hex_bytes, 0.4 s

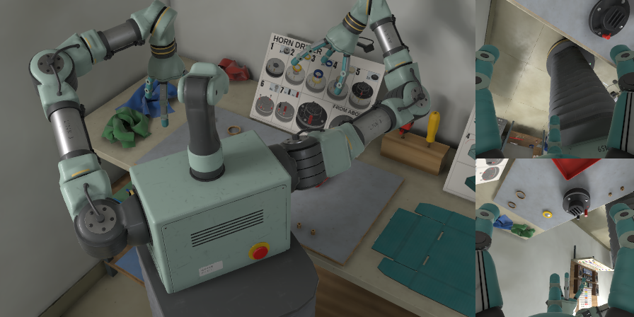R 186 837 1361, -51 86 3, -29 -14 -95, 142, tips 0 -82 147, 71 41 147, -71 41 147. L -216 835 1224, 0 100 0, 92 0 40, 142, tips 0 82 147, 71 -41 147, -71 -41 147. Base. Camera 1986, -3 64 76, 100 5 0

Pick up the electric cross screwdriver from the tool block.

9C472081E92F94ED9B000800800800800800800800800800800800800800800800000800800800800800800800800800800800800
